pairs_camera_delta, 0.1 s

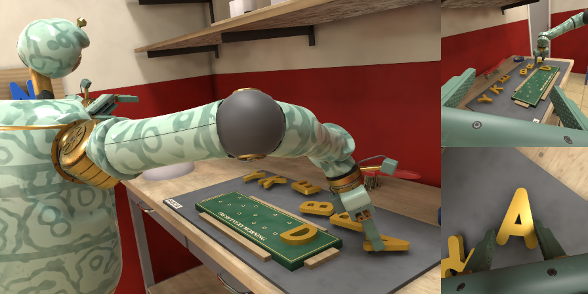R 311 180 743, 47 87 14, -17 25 -95, 55. L -301 -119 1148, 91 6 -41, -36 60 -72, 110. Base. Camera 420, -12 -97 -23

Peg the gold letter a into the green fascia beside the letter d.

R: position x=-3 y=-10 z=-2 grip=-10 | L: position x=+0 y=+0 z=+0 | base forward=+0 left=+0 turn_left=+0.0
